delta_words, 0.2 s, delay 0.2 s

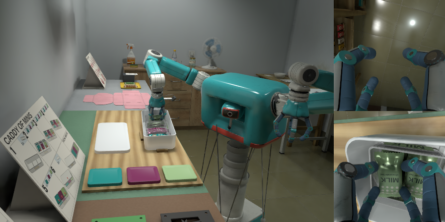R -30 465 1398, 2 96 29, -60 24 -76, 48, tips 0 -30 123, 32 0 123, 0 31 123, -31 0 123. L 441 334 864, 0 100 0, 36 0 93, 57, tips 0 35 123, 35 0 123, 0 -35 123, -35 0 123. Base. Camera 1323, 2 30 95, 100 -5 0

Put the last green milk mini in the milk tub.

R right 0 open 6t500497500i503500500m500503500r497500500 L right 0 close 1t500499500i500500500m500500501r500500500 B500500500
